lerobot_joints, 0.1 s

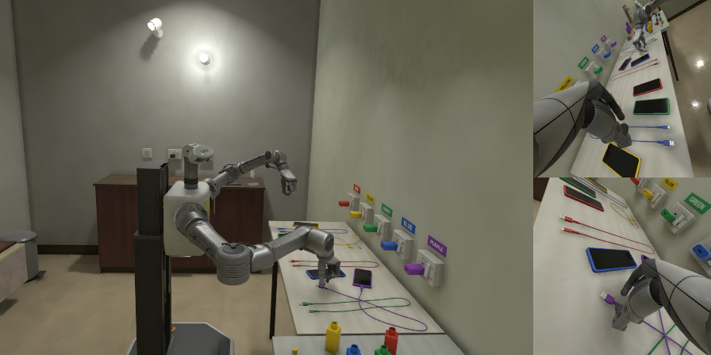R joints 49 79 -44 113 93 -58 -8, 612 -333 24, -2 -2 -100, 63 77 -3, 10, tips 17 32 123, 18 69 124, 7 47 80, -11 43 71. L joints 44 87 -13 111 119 -76 -19, 545 370 199, 2 -7 -100, -50 86 -8, 0, tips 18 -39 122, 19 -64 124, 7 -47 80, -11 -44 71. Torso joints 518. Base. Camera 262 -1605 690, 8 98 -19, 100 -7 4
{"right_j1.pos": 48.9, "right_j2.pos": 78.9, "right_j3.pos": -43.5, "right_j4.pos": 113.4, "right_j5.pos": 93.2, "right_j6.pos": -57.9, "right_j7.pos": -7.7, "right_grip.pos": 9, "right_thumb_x.pos": 16.6, "right_thumb_y.pos": 32.1, "right_thumb_z.pos": 122.7, "right_index_x.pos": 17.9, "right_index_y.pos": 69.0, "right_index_z.pos": 124.0, "right_middle_x.pos": 7.1, "right_middle_y.pos": 47.1, "right_middle_z.pos": 80.2, "right_ring_x.pos": -10.8, "right_ring_y.pos": 43.4, "right_ring_z.pos": 71.5, "left_j1.pos": 43.8, "left_j2.pos": 87.4, "left_j3.pos": -13.0, "left_j4.pos": 111.3, "left_j5.pos": 118.7, "left_j6.pos": -76.5, "left_j7.pos": -19.3, "left_grip.pos": 0, "left_thumb_x.pos": 17.7, "left_thumb_y.pos": -38.7, "left_thumb_z.pos": 122.2, "left_index_x.pos": 18.9, "left_index_y.pos": -63.8, "left_index_z.pos": 124.3, "left_middle_x.pos": 6.9, "left_middle_y.pos": -46.8, "left_middle_z.pos": 80.4, "left_ring_x.pos": -10.8, "left_ring_y.pos": -43.6, "left_ring_z.pos": 71.0, "t1.pos": 517.6, "forward.pos": 0.0, "left.pos": 0.0, "turn_left.pos": 0.0}

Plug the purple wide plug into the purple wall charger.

{"right_j1.pos": 47.5, "right_j2.pos": 78.1, "right_j3.pos": -44.2, "right_j4.pos": 113.3, "right_j5.pos": 91.5, "right_j6.pos": -56.6, "right_j7.pos": -7.7, "right_grip.pos": 9, "right_thumb_x.pos": 17.0, "right_thumb_y.pos": 31.9, "right_thumb_z.pos": 122.8, "right_index_x.pos": 17.6, "right_index_y.pos": 68.9, "right_index_z.pos": 124.0, "right_middle_x.pos": 7.1, "right_middle_y.pos": 47.2, "right_middle_z.pos": 79.7, "right_ring_x.pos": -10.8, "right_ring_y.pos": 43.4, "right_ring_z.pos": 71.6, "left_j1.pos": 43.8, "left_j2.pos": 87.4, "left_j3.pos": -13.0, "left_j4.pos": 111.3, "left_j5.pos": 118.7, "left_j6.pos": -76.5, "left_j7.pos": -19.3, "left_grip.pos": 1, "left_thumb_x.pos": 18.0, "left_thumb_y.pos": -38.6, "left_thumb_z.pos": 122.2, "left_index_x.pos": 18.6, "left_index_y.pos": -63.8, "left_index_z.pos": 124.3, "left_middle_x.pos": 6.8, "left_middle_y.pos": -47.0, "left_middle_z.pos": 81.1, "left_ring_x.pos": -10.8, "left_ring_y.pos": -43.6, "left_ring_z.pos": 71.1, "t1.pos": 517.6, "forward.pos": 0.0, "left.pos": 0.0, "turn_left.pos": 0.0}
